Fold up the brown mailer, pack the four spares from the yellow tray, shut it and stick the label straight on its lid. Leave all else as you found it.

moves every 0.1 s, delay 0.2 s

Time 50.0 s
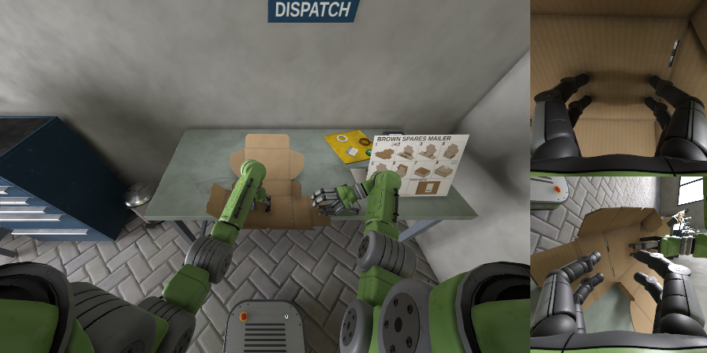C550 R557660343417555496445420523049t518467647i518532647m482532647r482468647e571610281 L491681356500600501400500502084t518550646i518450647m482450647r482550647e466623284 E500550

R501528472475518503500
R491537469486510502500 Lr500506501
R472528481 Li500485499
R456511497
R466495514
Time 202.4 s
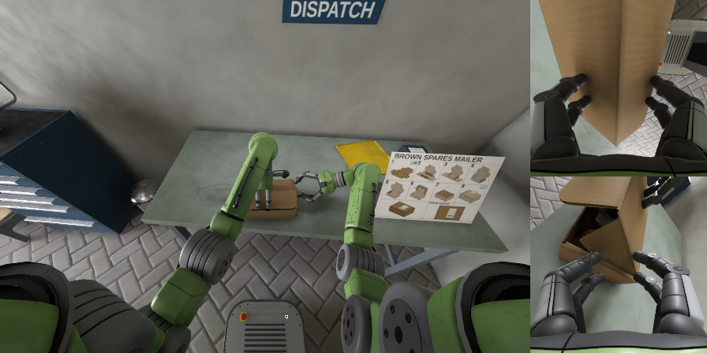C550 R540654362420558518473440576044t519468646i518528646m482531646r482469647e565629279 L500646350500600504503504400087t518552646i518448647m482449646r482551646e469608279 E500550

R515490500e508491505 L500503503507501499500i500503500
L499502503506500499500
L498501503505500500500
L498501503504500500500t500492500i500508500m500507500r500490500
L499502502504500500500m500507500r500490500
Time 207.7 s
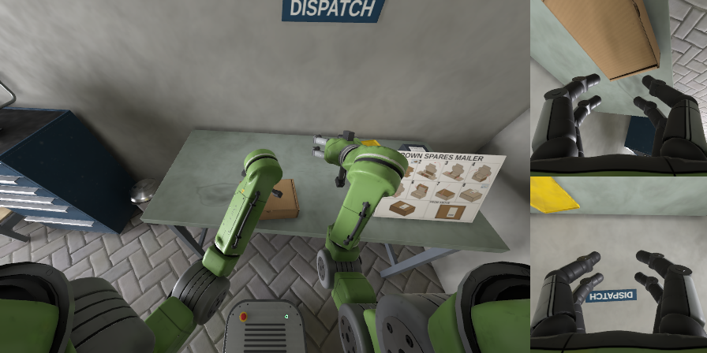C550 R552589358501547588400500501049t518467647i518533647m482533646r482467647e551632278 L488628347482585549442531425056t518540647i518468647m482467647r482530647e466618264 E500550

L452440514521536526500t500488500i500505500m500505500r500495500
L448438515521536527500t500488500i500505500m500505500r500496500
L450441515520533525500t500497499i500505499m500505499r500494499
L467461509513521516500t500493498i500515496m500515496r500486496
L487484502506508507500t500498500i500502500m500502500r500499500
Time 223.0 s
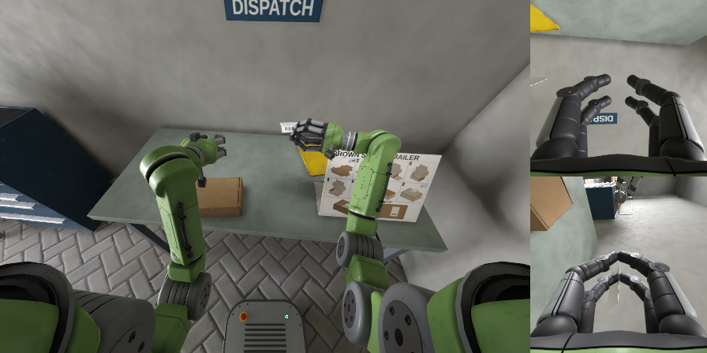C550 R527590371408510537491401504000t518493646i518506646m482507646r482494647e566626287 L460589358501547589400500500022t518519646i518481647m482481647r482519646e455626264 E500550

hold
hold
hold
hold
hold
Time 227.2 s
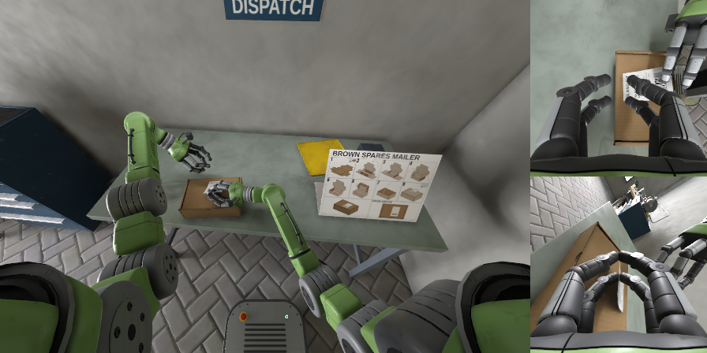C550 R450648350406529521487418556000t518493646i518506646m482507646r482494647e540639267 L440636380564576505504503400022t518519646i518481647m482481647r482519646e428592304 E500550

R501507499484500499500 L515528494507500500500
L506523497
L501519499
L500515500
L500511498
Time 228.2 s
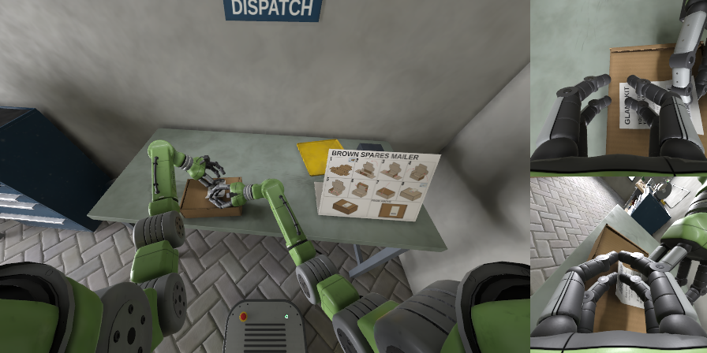C550 R449654351407535510486440579000t518493646i518506646m482507647r482494647e538636274 L450655378564576516505516401022t518519647i518481647m482481647r482518644e434611296 E500550

hold
Lr500504504
hold
R500498500t500502500r500504498
R500497502t500498500i500500499m500499499r500501499 Lr500505504
R500495503t500494501i500506501m500504500r500495500
R500496501t500492501i500509501m500506500r500492500 Lr500506504
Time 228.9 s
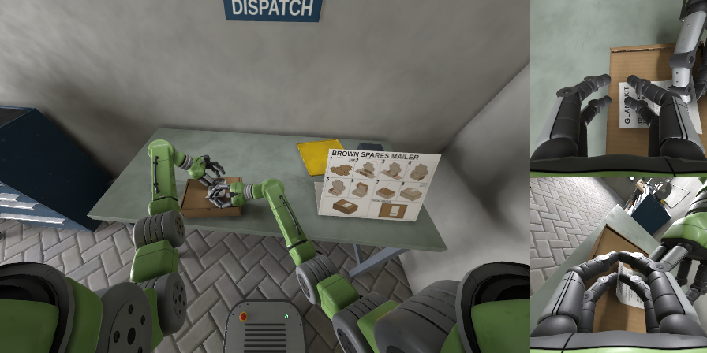C550 R450653351407535510486440579000t518493646i518506646m482507647r482494647e538636274 L450654378563576516505516401022t518519647i518481647m482481647r482517646e434611296 E500550

R500496499i500508501m500506501r500492500
R500496497t500497500m500504500r500494499 Lr500507504
R500494496i500501500r500495499
R500492494 Lr500507504
R500489492t500501500
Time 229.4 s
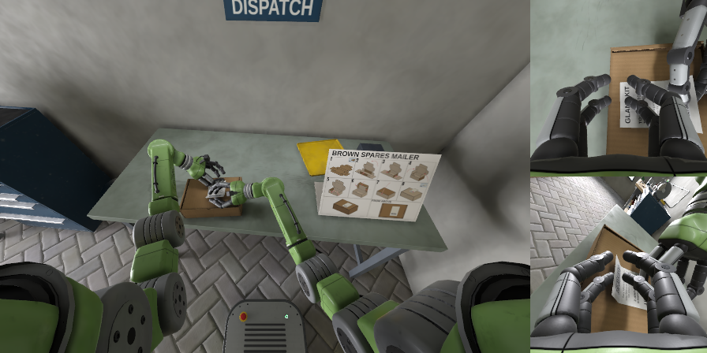C550 R450652352407536510486440579013t518485647i518514647m482513647r482487647e538636274 L450654378563576516505516401022t518519647i518481647m482481647r482518646e435611296 E500550

R500487490
R500485489
R500483488 Lr500502503
R499484489 L502515497r500501503
R501492493r500500501 Lr500502503
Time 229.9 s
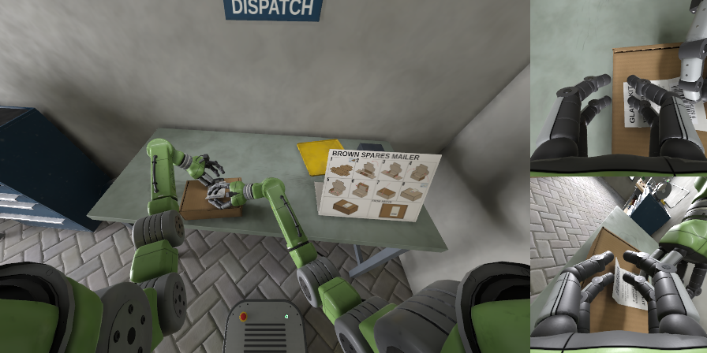C550 R450650349407536511486440579012t518486647i518514647m482514646r482486646e538636272 L450653378563576516506516401022t518519647i518481647m482481647r482523647e434610295 E500550

hold
Rr500502500
Rr500502500 Lr500505503
Lr500505503
hold
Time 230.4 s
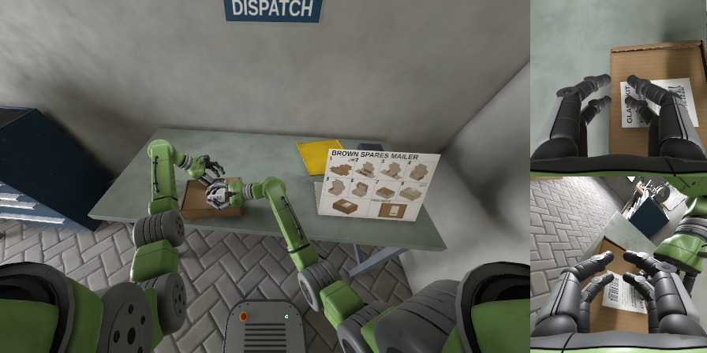C550 R450645347407535510486440579012t518486647i518514647m482514646r482485647e539637271 L450654379563576516505516401022t518519647i518481647m482481647r482518647e434611297 E500550

R499501502
R498502504
R498503504
Lr500504502
R500501502
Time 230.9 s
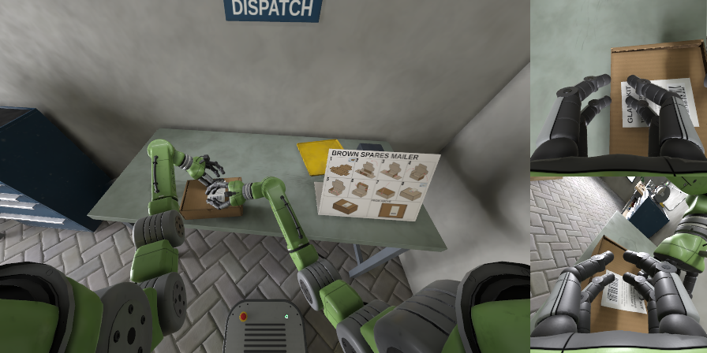C550 R450646347407535510486440579012t518486647i518514647m482514646r482486647e538637272 L450654379563576516505516401022t518519647i518481647m482481647r482519647e434611296 E500550

Lr500504502
hold
R502496499t500494500i500505500m500506500r500495500 L501506497499499500500
R505489495t500489500i500511500m500511500r500489500 L501495492498498500500
R517483495t500487500i500513500m500514500r500487500 L501486482494498499500
R534480497m500510500e505498497 L503482468489498498500e502493488
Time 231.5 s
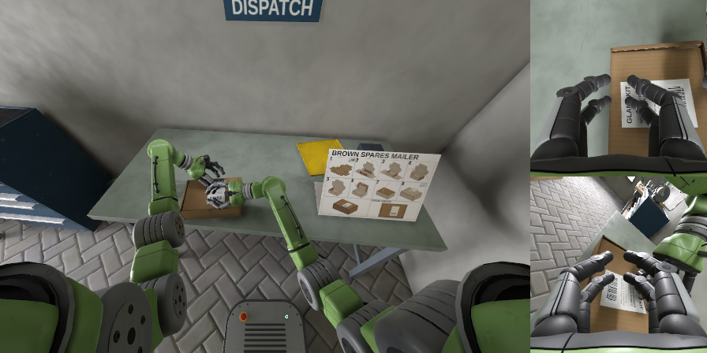C550 R450645346407535510486440579017t518484647i518516647m482516646r482484647e539636271 L450654377563576515506515401022t518519647i518481647m482481647r482517646e435611295 E500550

R547480499r500494500e514501498 L505487458488499499500r500498499e504496482
R552480501 L505498455r500497498
R551481502 L504507465496501499500
R549480504 L502513482496501499500r500498499
R537485504 L500516495495501499500
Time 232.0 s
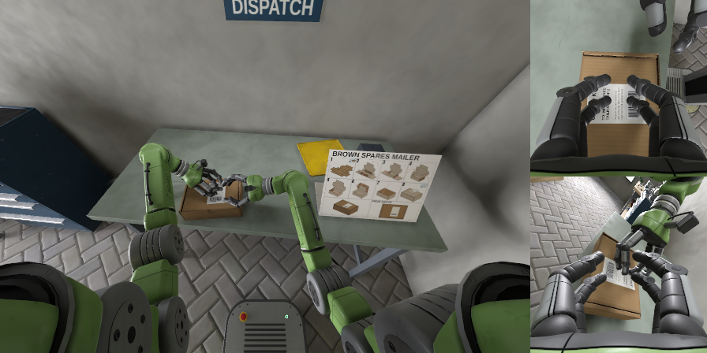C550 R467637345407535511486440579039t518472647i518528647m482528646r482472647e545637267 L451650361563577507509501400022t518519647i518481647m482481647r482521648e437610285 E500550

R519493503 L500519500495501499500
L500515499496500500500
hold
L500510495502500501500m500496502
L500510494511500501500m500496503
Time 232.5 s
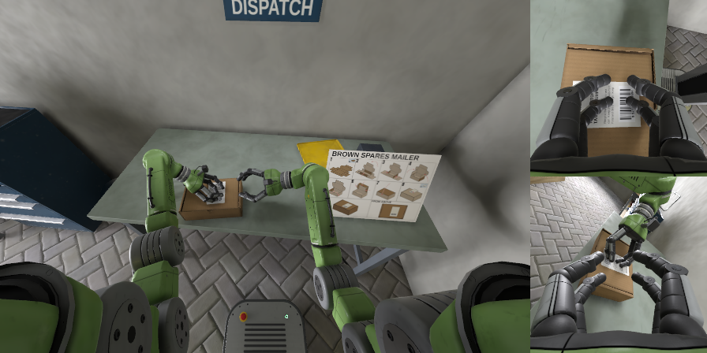C550 R482630347407535510486440579039t518472647i518528647m482528646r482472647e548636269 L451656358564576502508495400022t518519647i518481647m482484645r482519647e437612284 E500550

L499509493513500501500m500495503
hold
Lm500497501
hold
Lr500503503
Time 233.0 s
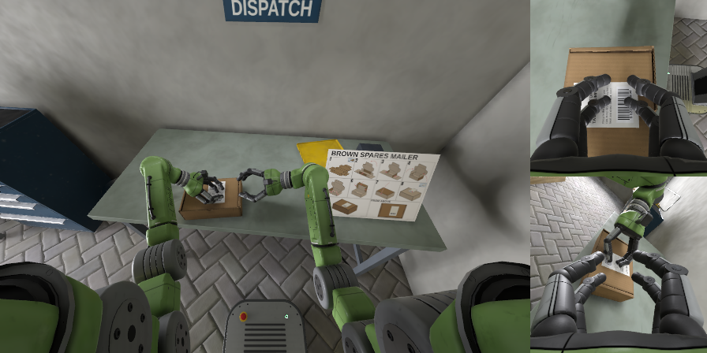C550 R482630348407535510486440579039t518472647i518528647m482528646r482472647e547636270 L451656358563576512508509401022t518519647i518481647m482480647r482517645e438617279 E500550

Lm500499500r500503503
Lr500503503
hold
Lm500501499r500504503
R498499500
R497499499 Lr500505504
Lm500501500
Lr500505504
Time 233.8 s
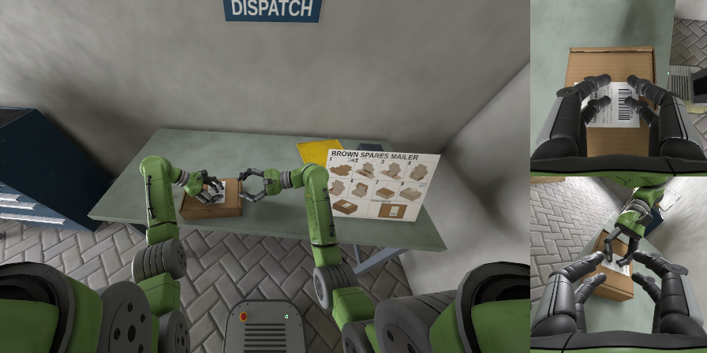C550 R482630347407535510486440579039t518472647i518528647m482528646r482472647e548636270 L451656357563576512508509401022t518519647i518481647m482480646r482518645e438617279 E500550

R499501501
L499508498t500503500i500497500m500497500r500509503
L499499499499500500500t500508500i500491500m500492500r500517503
L498487499498501500500t500513500i500486500m500486500r500525502
L495474501500503499500t500516500i500483500m500483500r500533500
L490466502502505498500i500488500r500515498
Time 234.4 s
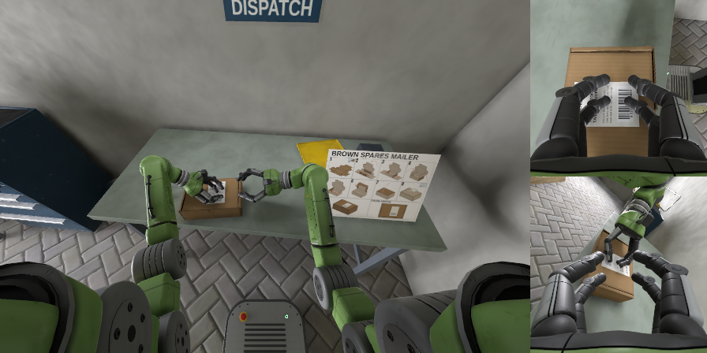C550 R481630347407535510486440579039t518472647i518528647m482528646r482472647e548636270 L451655357563576512508508401025t518521647i518480647m482480647r482517646e438616279 E500550

L481465504505507497500r500501498
L472466508506509497500m500497500r500493499
L465468511507510496500
L464471512506510496500
L475480508504506498500
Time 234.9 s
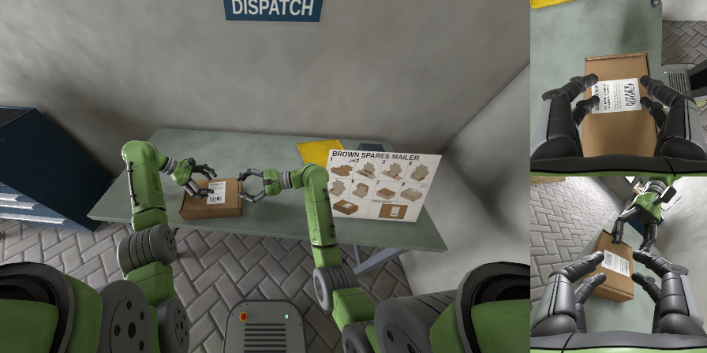C550 R482630347407535510486440579039t518472647i518528647m482528646r482472647e548636269 L444640359567574508499512401059t518538647i518463647m482462647r482541647e433605284 E500550

L490490503502503500500
L499497499
hold
hold
hold
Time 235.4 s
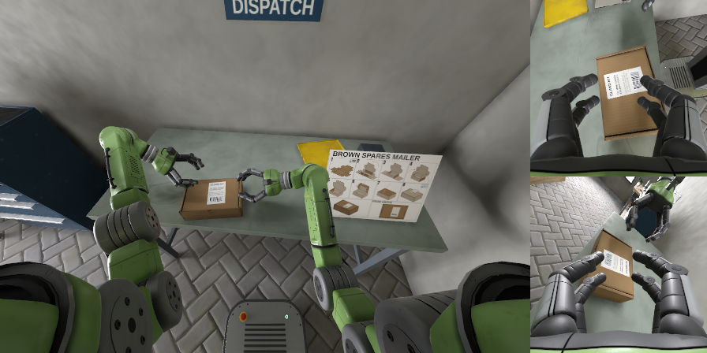C550 R482630346407535510486440579039t518472647i518528647m482528646r482472647e549636268 L434632362571571505489518402059t518538647i518463647m482462647r482539647e426595291 E500550

hold
hold
L501500499
Re500499501 L501500499e499506502
Le499505502
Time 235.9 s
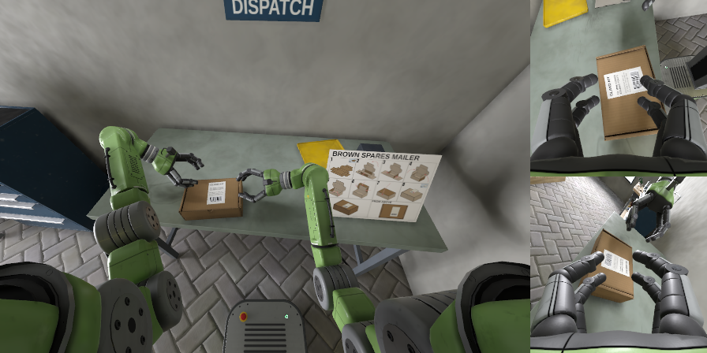C550 R482630346407535510486440579039t518472647i518528647m482528646r482472647e548636268 L434632363570571506489518402059t518538647i518463647m482462647r482539647e426595291 E500550

hold
hold
hold
R501499499
hold
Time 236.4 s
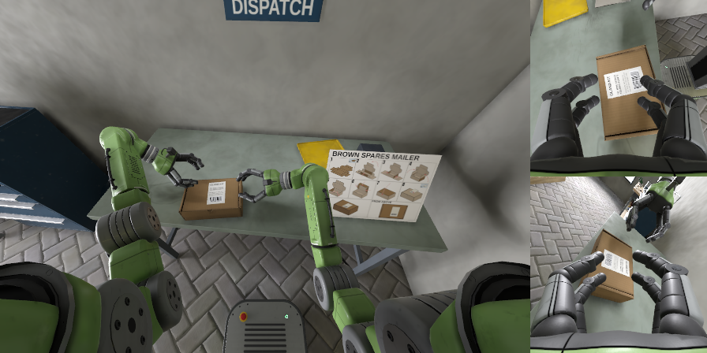C550 R482630346407535510486440579039t518472647i518528647m482528646r482472647e548635268 L433632363570571506489518402059t518538647i518463647m482462647r482539647e426596291 E500550

hold
hold
hold
hold
hold
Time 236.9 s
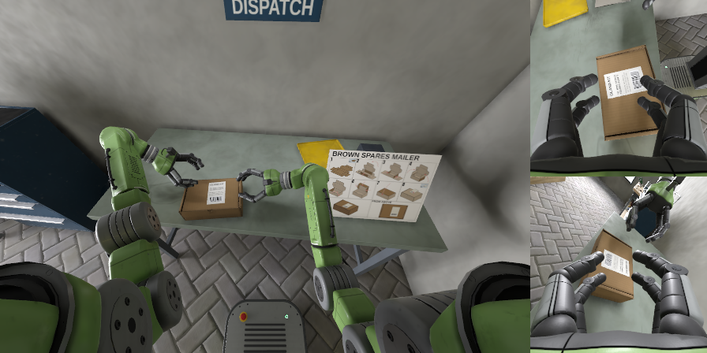C550 R482630346407535510486440579039t518472647i518528647m482528646r482472647e548635268 L433632363570571506489518402059t518538647i518463647m482462647r482539647e426596291 E500550

done
